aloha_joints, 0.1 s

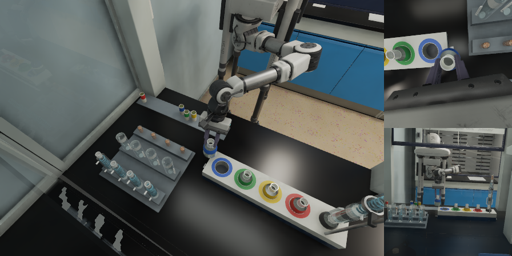R joints -63 105 89 102 90 74 -49, 807 103 194, 34 4 -94, 13 -99 0, 29. Torso joints 656. Base. Camera 1169 265 862, -47 -32 -82, -51 86 -4
[-1.099, 1.832, 1.555, 1.779, 1.567, 1.294, -0.848, 0.26, 0.656, 0.000, 0.000, 0.000]

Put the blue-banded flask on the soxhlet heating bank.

[-1.125, 1.809, 1.570, 1.688, 1.566, 1.283, -0.753, 0.22, 0.656, 0.000, 0.000, 0.000]
